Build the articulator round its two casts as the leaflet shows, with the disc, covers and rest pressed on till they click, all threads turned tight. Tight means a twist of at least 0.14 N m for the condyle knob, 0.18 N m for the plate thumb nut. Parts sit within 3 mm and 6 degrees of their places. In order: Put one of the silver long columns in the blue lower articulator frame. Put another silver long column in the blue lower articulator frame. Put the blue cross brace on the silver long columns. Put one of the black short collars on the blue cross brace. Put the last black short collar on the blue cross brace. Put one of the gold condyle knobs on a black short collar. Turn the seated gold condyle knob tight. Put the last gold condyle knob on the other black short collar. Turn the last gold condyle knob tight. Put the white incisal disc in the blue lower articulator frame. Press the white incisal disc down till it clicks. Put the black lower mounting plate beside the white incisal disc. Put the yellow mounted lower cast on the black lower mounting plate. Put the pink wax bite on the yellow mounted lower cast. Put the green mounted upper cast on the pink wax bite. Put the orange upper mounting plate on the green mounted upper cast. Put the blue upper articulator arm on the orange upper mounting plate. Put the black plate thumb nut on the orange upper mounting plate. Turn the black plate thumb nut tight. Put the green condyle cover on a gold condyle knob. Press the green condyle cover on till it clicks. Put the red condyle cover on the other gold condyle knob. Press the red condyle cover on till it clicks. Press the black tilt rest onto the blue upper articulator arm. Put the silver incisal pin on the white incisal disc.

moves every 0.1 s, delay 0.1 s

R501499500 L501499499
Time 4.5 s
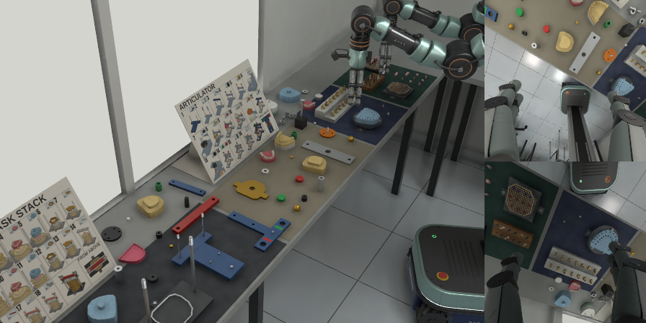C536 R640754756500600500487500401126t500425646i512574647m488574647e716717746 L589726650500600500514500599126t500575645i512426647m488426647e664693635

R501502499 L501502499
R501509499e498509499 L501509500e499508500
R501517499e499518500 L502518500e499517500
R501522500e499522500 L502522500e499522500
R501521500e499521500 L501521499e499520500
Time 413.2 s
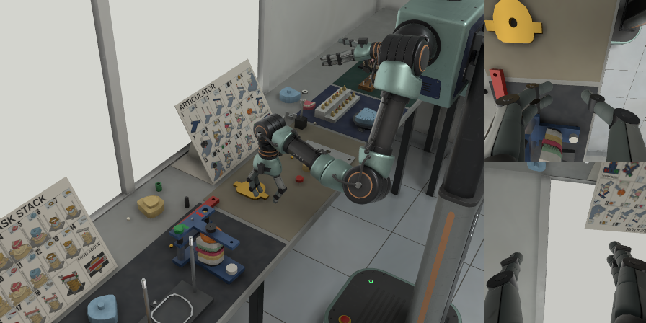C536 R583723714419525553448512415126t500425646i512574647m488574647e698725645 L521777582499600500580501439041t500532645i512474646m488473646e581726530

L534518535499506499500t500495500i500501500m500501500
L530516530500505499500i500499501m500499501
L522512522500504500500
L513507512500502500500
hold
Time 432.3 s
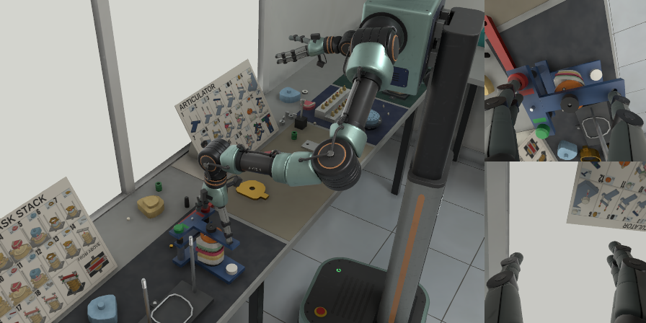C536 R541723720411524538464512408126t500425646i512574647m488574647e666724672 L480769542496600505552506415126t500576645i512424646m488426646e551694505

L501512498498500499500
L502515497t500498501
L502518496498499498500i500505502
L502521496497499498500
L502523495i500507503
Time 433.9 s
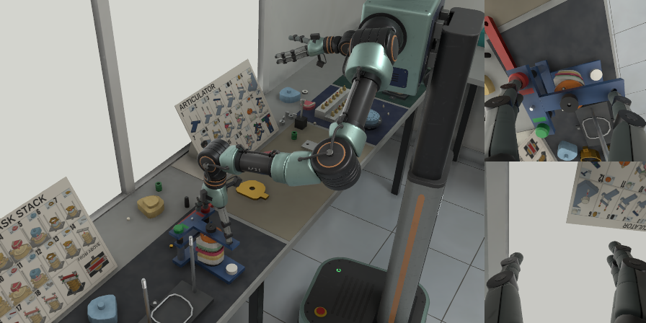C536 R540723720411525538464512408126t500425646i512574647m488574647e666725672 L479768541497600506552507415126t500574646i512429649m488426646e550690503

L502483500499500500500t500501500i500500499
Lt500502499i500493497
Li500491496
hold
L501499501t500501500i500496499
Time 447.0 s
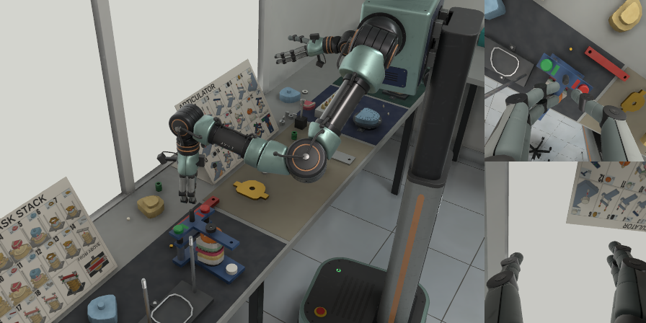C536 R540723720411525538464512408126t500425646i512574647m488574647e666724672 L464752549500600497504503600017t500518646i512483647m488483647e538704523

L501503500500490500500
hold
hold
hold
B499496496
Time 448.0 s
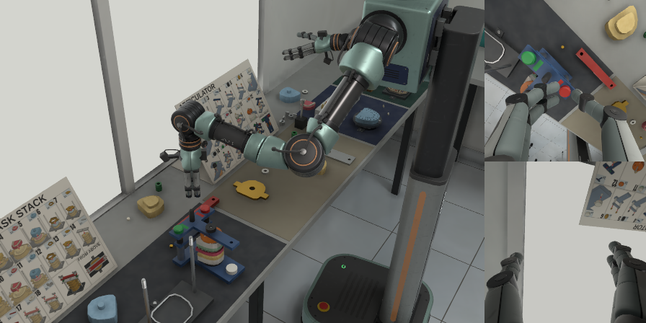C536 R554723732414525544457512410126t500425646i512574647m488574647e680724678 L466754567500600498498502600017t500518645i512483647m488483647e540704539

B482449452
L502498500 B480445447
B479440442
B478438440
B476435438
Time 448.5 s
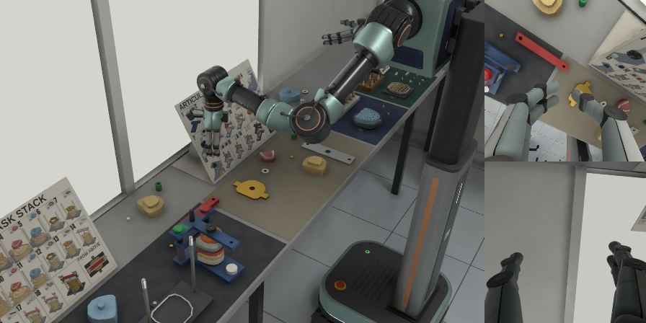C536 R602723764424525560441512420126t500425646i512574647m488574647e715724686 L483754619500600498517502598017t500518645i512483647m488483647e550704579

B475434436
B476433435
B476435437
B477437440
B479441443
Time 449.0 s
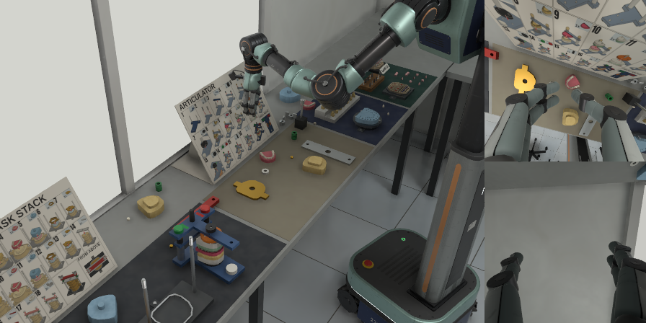C536 R666723789440525576424512436126t500425646i512574647m488574647e757724686 L517753675499600497540503592017t500518645i512483647m488483647e572704620

B481446447
B483451453
B485457459
B488465466
B491473474
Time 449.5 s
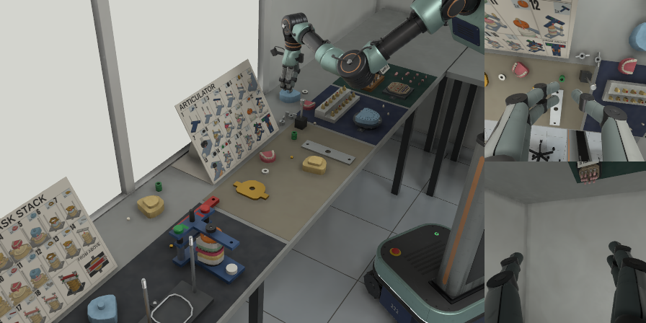C536 R717723798454525585414512451126t500425646i512574647m488574647e786724681 L550753712498600498555503583017t500518645i512483647m488483647e593704647

B494481482
B497490490
hold
hold
hold
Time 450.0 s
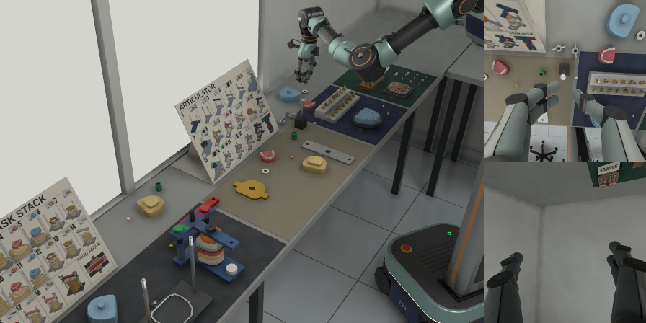C536 R730723798458525588412512455126t500425646i512574647m488574647e792725679 L559753720498600498559503581017t500518645i512483647m488483647e597704652

hold
hold
hold
hold
hold
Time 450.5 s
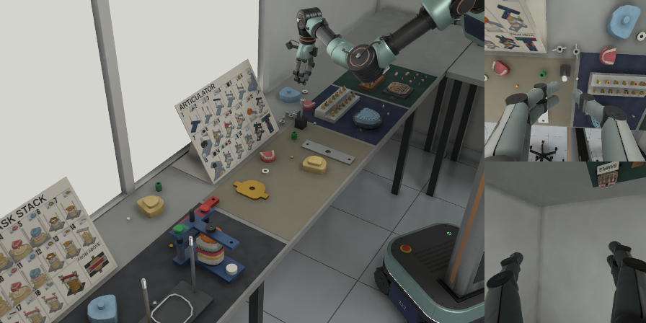C536 R730723798458524588412512455126t500425646i512574647m488574647e792724679 L559753720498600498559502581017t500518645i512483647m488483647e597704652

hold
L501507499500491500500
L502514499501481500500
L503521498501473500500
L502523498501471500500
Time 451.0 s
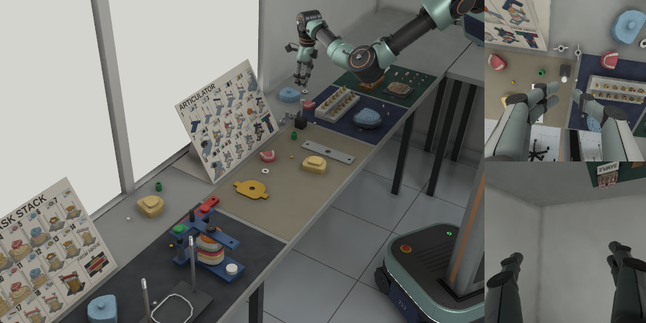C536 R729723798458525588412512455126t500425646i512574647m488574647e792724679 L559758720499600499543502590017t500518645i512483647m488483647e599706652

L502520498501475499500
L501513499501483499500
L501506499500491500500
L501502500500496501500
hold
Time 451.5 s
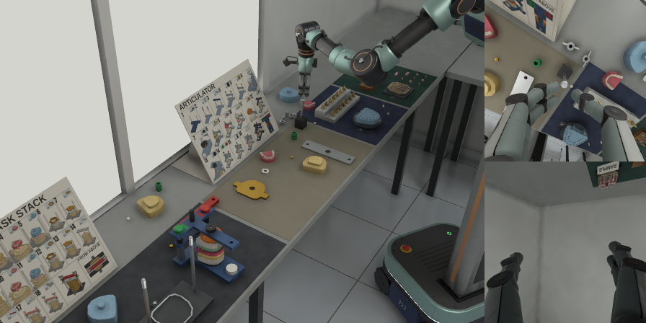C536 R729723798458525588412512455126t500425646i512574647m488574647e792724679 L559766719501600499511501599017t500518645i512483647m488483647e601708652

hold
L502499499500500500500
hold
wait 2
L500508500501500500500
L499518500501499500500
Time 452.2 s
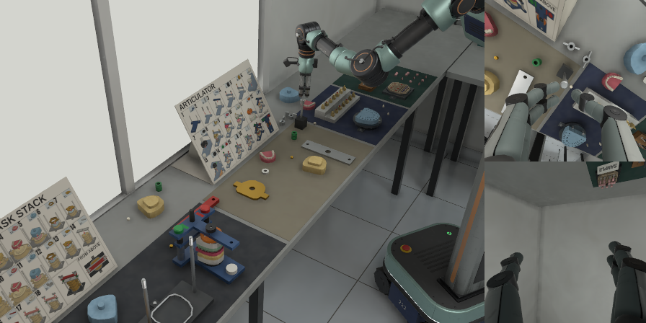C536 R729723798458525588412512455126t500425646i512574647m488574647e792724679 L559768720500600500511500599017t500518645i512483647m488483647e601709652

L499520500
L500516500
L501509500
L501502499
hold
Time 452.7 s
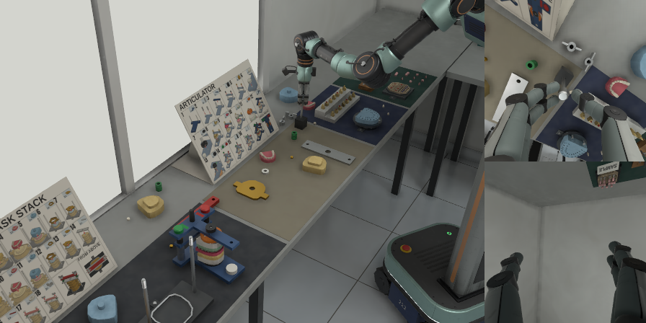C536 R729723798458525588412512455126t500425646i512574647m488574647e792724679 L559775720500600500510500600017t500518645i512483647m488483647e604711654

Lt500496500i500504500m500504500
Lt500495500i500505500m500505500
Lt500495500i500505500m500505500
L501499500t500495500i500505500m500505500
Lt500499500i500505500m500505500
Lt500498499i500502499m500502499
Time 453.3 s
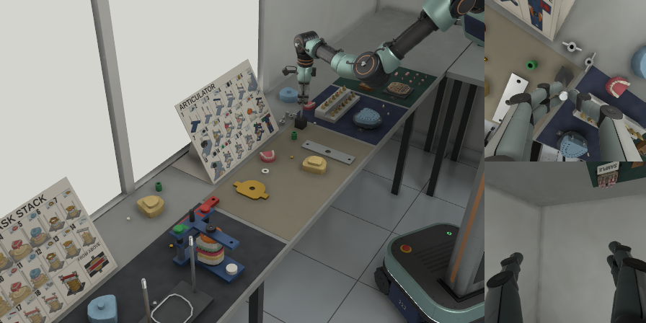C536 R729723798458525588412512455126t500425646i512574647m488574647e792724679 L559775720500600500510500599008t500513646i512488647m488488647e604711654

Lt500494497i500504498m500504498
Lt500489495i500506497m500506497
Lt500488495i500507497m500507497
Li500508497m500508497
Lt500490496
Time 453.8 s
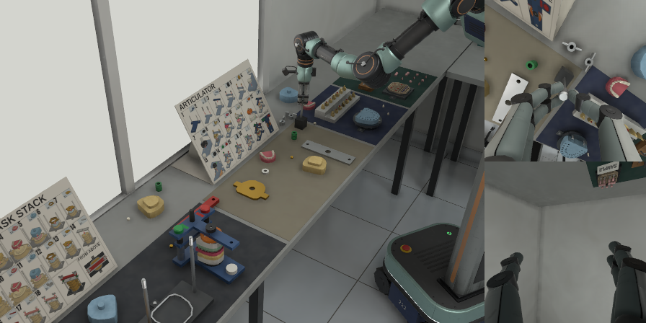C536 R729723798458525588412512455126t500425646i512574647m488574647e792724679 L559775720500600500510500599005t500512645i512489646m488489646e604711654

hold
hold
L501484499
L501469499
L500460499
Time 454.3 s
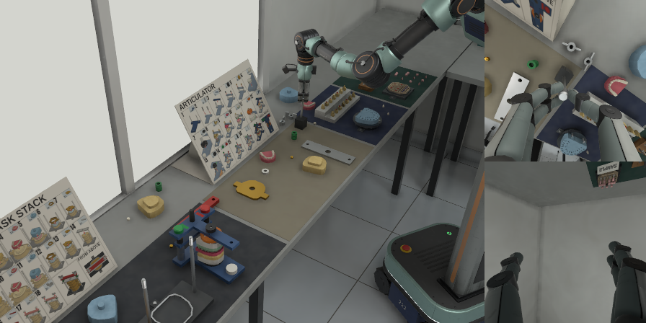C536 R729723798458525588412512455126t500425646i512574647m488574647e792724679 L558769720500600500510500600005t500512645i512489646m488490646e602709653

L499459497
L494463494500498500500
L488469490500495500500
L480472484500493500500
L474474478500492500500
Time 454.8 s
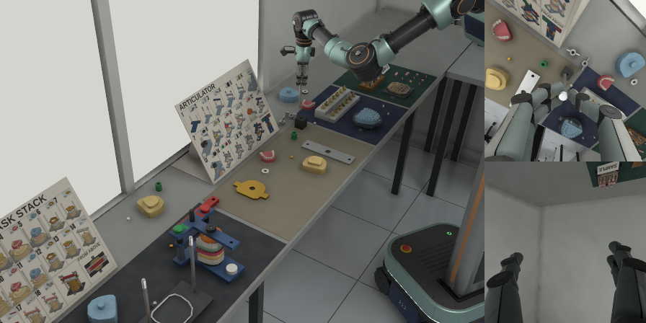C536 R729723798458525588412512455126t500425646i512574647m488574647e792724679 L553751716500600500504500600005t500512645i512489646m488490646e593698647

L467478473501490500500
L461480469501488500500
L459482467500487500500
L457484467500486500500
L458486468500487500500
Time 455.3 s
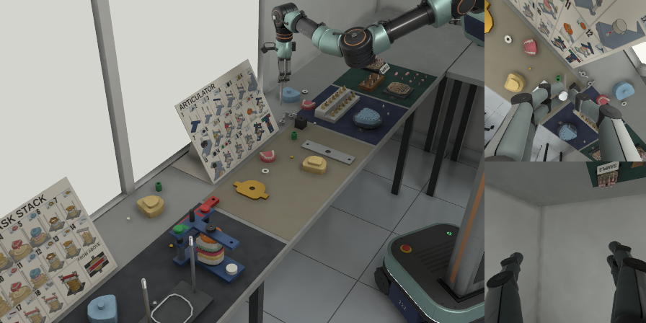C536 R729723798458524588412512455126t500425646i512574647m488574647e792724679 L531741700500600501482499598005t500512645i512489646m488490646e586684642

L461486470500488501500
L468488475500490501500
L478491482500493501500
L490495490499496501500
L498497496
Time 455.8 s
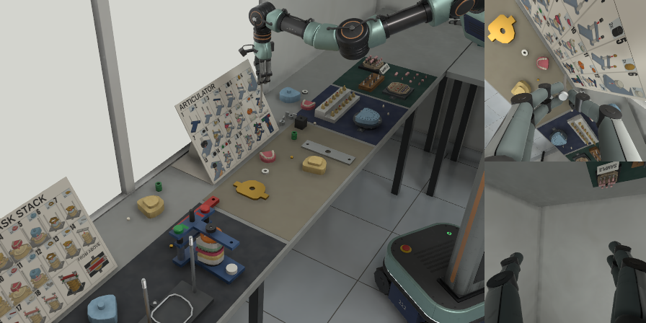C536 R729723798458525588412512455126t500425646i512574647m488574647e792724679 L516737689500600501466499594005t500512645i512489646m488490646e584680646

hold
hold
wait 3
L502498500
hold
hold
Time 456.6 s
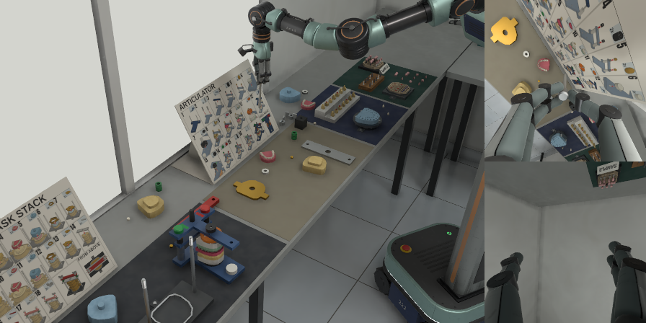C536 R729723798458525588412512455126t500425646i512574647m488574647e792724679 L516737689499600500466499594005t500512645i512489646m488490646e584681646

hold
B499503503
L502499499 B497511512
B494523526
B490535540
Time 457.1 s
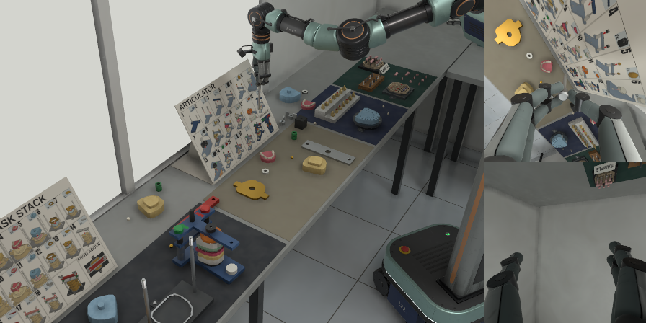C536 R722723797455525586413512451126t500425646i512574647m488574647e788724679 L514736680499600500463500593005t500512645i512489646m488490646e581681638

B486545552
B483553561
B481558567
L502498499501500500500 B479561571
B479561572
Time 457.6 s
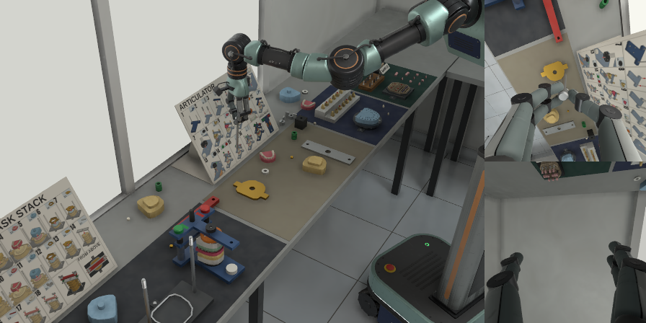C536 R670723771437525574427512433126t500425646i512574647m488574647e762724673 L493737610500600500443499582005t500511645i512489646m488490646e570680586

B479560571
B481556566
B484549558
B487541548
B490531537
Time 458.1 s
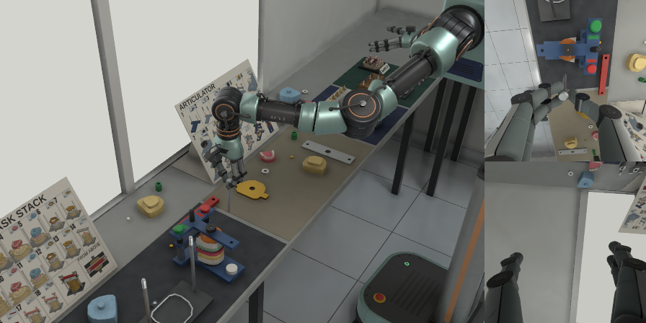C536 R625722735422524557444513418126t500425646i512574647m488574647e738724662 L490738538499600501425499567005t500511645i512489646m488490646e571680533

B494520524
hold
hold
L502497503499500500500
hold
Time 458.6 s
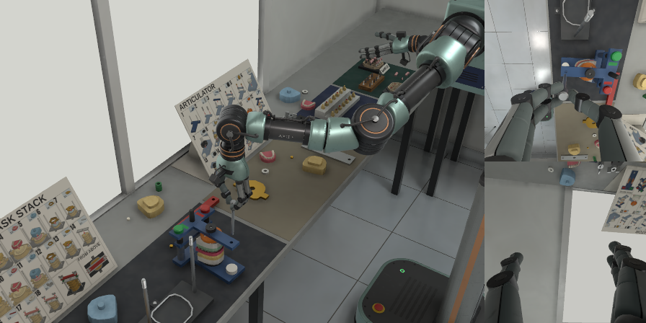C536 R619723729419525554447512416126t500425646i512574647m488574647e734724660 L492736527499600500423499564005t500511645i512489646m488490646e572680523

hold
hold
L501500498
hold
hold
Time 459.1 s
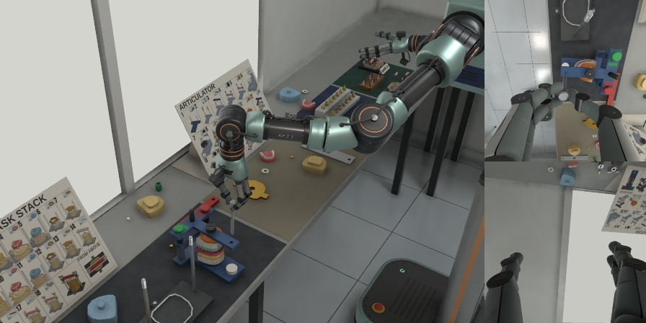C536 R619722728419524554448512416126t500425646i512574647m488574647e734724659 L492737526499600501423499563005t500511645i512489646m488490646e572681524

hold
L499505502
L496512502499501500500
L496510502
L498503501
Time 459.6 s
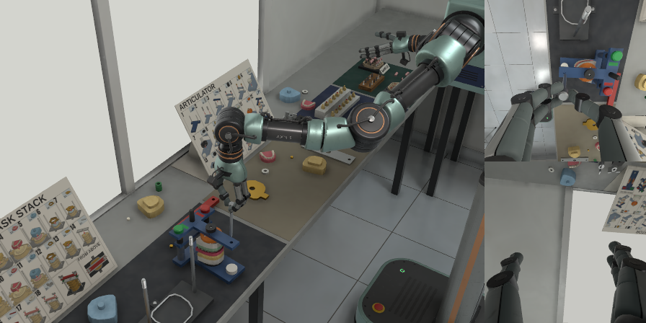C536 R619723729419525554448512416126t500425646i512574647m488574647e734725659 L490741527500600500423500564005t500511645i512489646m488490646e570683528

L501499500
hold
L502498500
hold
hold
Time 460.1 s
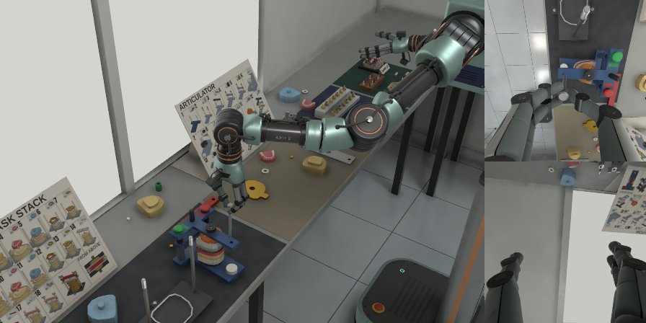C536 R619723729419524554448512416126t500425646i512574647m488574647e734724659 L490741527499600499423500564005t500511645i512489646m488490646e570683528

hold
L502499500499500500500t500491496i500509496
L503501500
L503503500499500499500
L503504500
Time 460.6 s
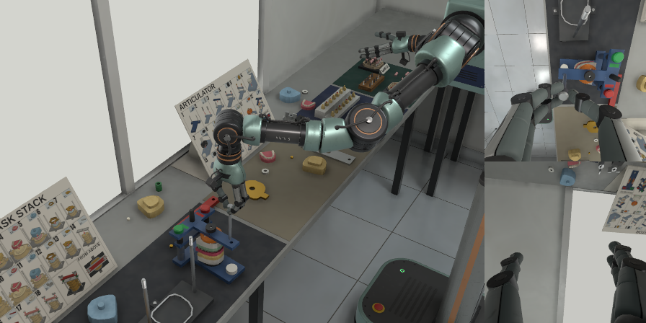C536 R619723729419524554448512416126t500425646i512574647m488574647e734724659 L491742526500600498423501564005t500512645i512490646m488490646e570684529

L502503500499500499500
L502503500
L502502500
L502502500
L502502500
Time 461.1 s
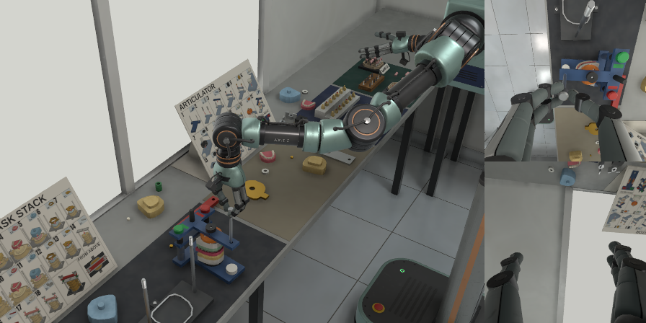C536 R619723729419525554448512416126t500425646i512574647m488574647e734724659 L491744526501600497423503564005t500512645i512490646m488490646e570685530

L502503500
L502502500
hold
hold
hold
L501508500
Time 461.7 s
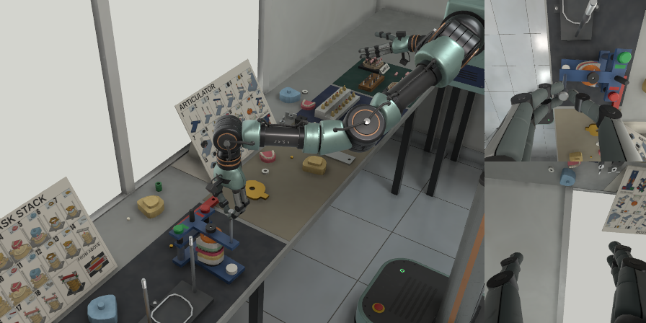C536 R619723729419525554448512416126t500425646i512574647m488574647e734724659 L491746526501600497423503564005t500512645i512490646m488490646e570685530

L501517500
L501523501
L501523500
L501524500
L502523500
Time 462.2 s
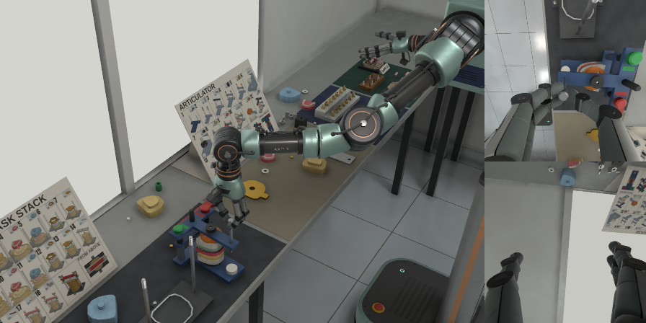C536 R619723729419525554448512416126t500425646i512574647m488574647e734724659 L491756526501600497423503564005t500512645i512490646m488490646e569689535

L502523501
L501522500
L500517500
L501511500
L501505500
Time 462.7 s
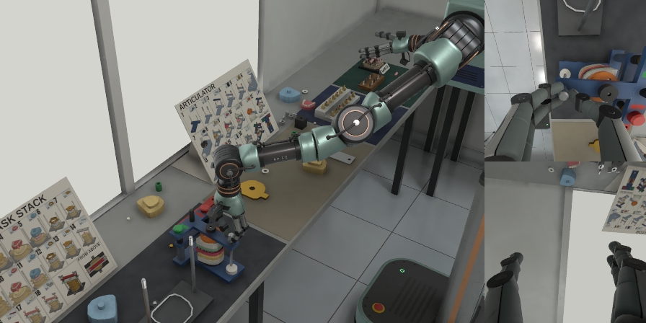C536 R619723729419525554448512416126t500425646i512574647m488574647e734724659 L490768526501600497423503564005t500512645i512490646m488490646e566690542

hold
hold
L502499500
hold
hold
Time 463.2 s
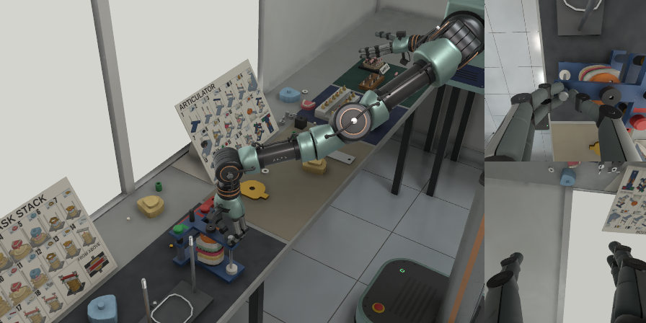C536 R619723729419525554448512416126t500425646i512574647m488574647e734724659 L490769526501600497423503564005t500512645i512490646m488490646e565690542

L502497500
L502496500
L500496499501499499500
L500497500502499498500
L501498502502500498500
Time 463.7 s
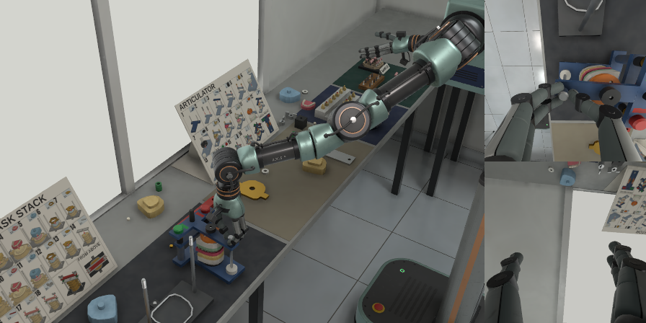C536 R619723729419524554447512416126t500425646i512574647m488574647e734724659 L490768526503600499423503563005t500512645i512490646m488490646e563687545

hold
L502499500
L502501500
hold
hold
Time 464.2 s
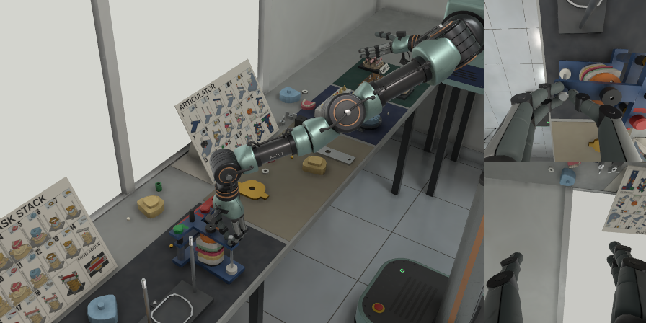C536 R619723729419524554448512416126t500425646i512574647m488574647e734724659 L490769526504600500423503564005t500512645i512490646m488490646e561684547

L502499500
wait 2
Lt500493498i500506498m500506498
Lt500498499i500502499m500502499
Lt500501500i500499500m500499500
Lt500502500i500498500m500498500
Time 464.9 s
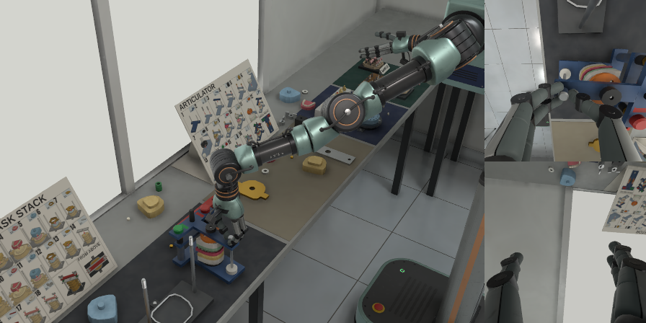C536 R619723729419525554448512416126t500425646i512574647m488574647e734724659 L490769526504600500423503564007t500513645i512489646m488489647e561685547

Lt500503500i500497500m500497500
Lt500504500i500496500m500496500
Lt500506500i500494500m500493500
Lt500504500m500495500
hold
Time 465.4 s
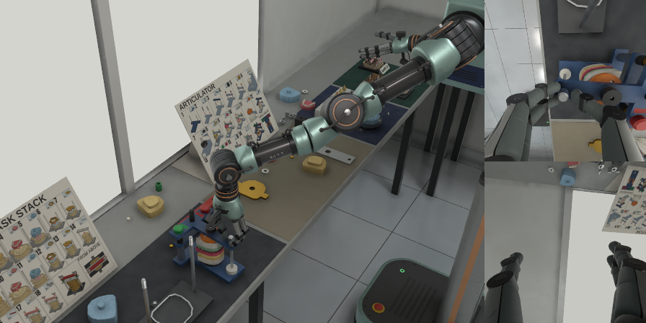C536 R619723729419525554448512416126t500425646i512574647m488574647e734724659 L490769526504600500423503564019t500519645i512483646m488483647e561685547

hold
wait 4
L501498500
hold
hold
L502498500
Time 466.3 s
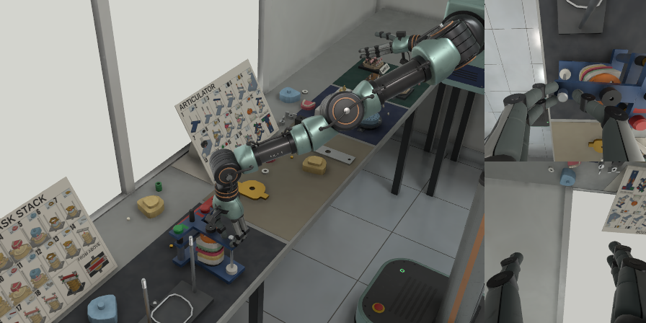C536 R619723729419525554448512416126t500425646i512574647m488574647e734724659 L490769526504600500423503564021t500519645i512482646m488482647e560684548

hold
hold
L501487500
L501475500t500505500i500496500m500496500
L503468500t500513500i500487500m500487500
L504466501t500519500i500481500m500481500
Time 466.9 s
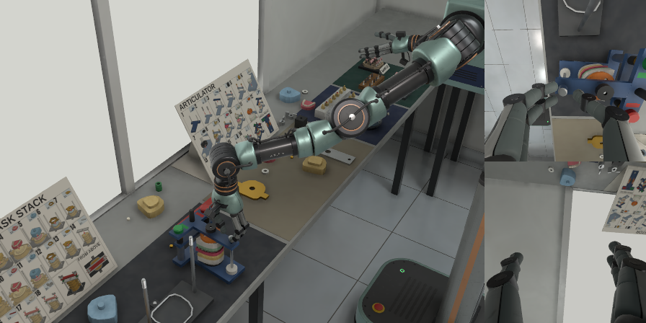C536 R619723729419525554448512416126t500425646i512574647m488574647e734724659 L490761526504600499423503564030t500524645i512477646m488477647e565688540

L503471501
L502478501
L501487501
L501494501
hold
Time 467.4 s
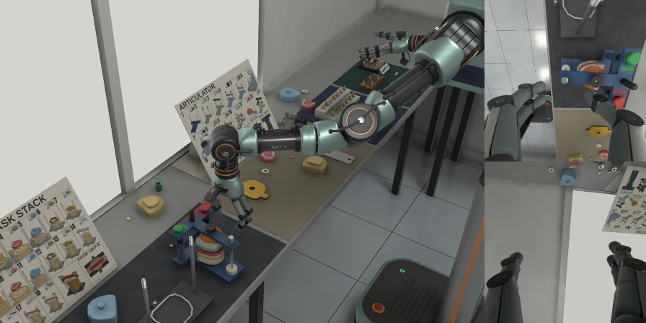C536 R619723729419525554448512416126t500425646i512574647m488574647e734724659 L490752526504600499423503564059t500539645i512462646m488462647e567686535

hold
hold
L502498500
hold
hold
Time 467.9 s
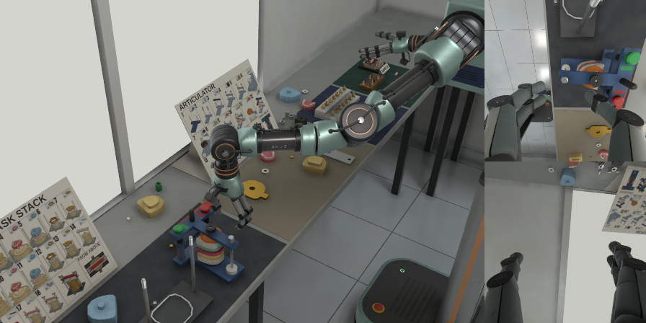C536 R619723729419525554448512416126t500425646i512574647m488574647e734724659 L490751526504600500423503564060t500539645i512462646m488462647e567686535

hold
hold
